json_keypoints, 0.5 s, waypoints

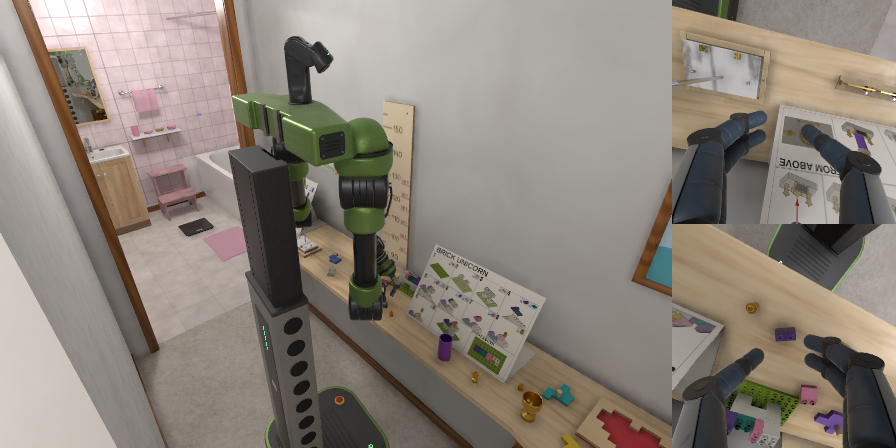R 320 9 937, 1 -1 -100, -62 78 -1, 44, tips 0 -31 145, 12 30 147, -12 30 147. L 261 738 1023, 0 0 -100, -25 97 0, 37, tips 0 28 146, 12 -27 147, -12 -27 146. Base. Camera -403 -953 1893, 42 77 -47, 86 -50 -5
{"right": {"points": [319.2, 9.2, 1056.6, 340.2, -16.3, 936.9, 300.6, 33.4, 936.3], "thumb": [0.0, -30.8, 145.4], "index": [11.5, 29.8, 146.7], "middle": [-11.5, 30.0, 146.7]}, "left": {"points": [262.0, 737.9, 1143.2, 254.4, 765.6, 1023.2, 268.5, 710.0, 1023.2], "thumb": [0.0, 27.7, 145.7], "index": [11.5, -26.7, 146.6], "middle": [-11.5, -27.0, 146.4]}, "base": [0.0, 0.0, 0.000]}

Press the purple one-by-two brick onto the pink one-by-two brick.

{"right": {"points": [318.2, 9.2, 1047.7, 337.9, -17.2, 928.0, 298.7, 33.0, 927.5], "thumb": [0.0, -30.6, 145.2], "index": [11.5, 29.9, 146.7], "middle": [-11.5, 30.4, 146.7]}, "left": {"points": [262.8, 738.4, 1142.6, 255.1, 766.1, 1022.6, 269.2, 710.4, 1022.6], "thumb": [0.0, 27.5, 145.6], "index": [11.5, -26.8, 146.6], "middle": [-11.5, -26.9, 146.4]}, "base": [0.0, -0.1, 0.000]}
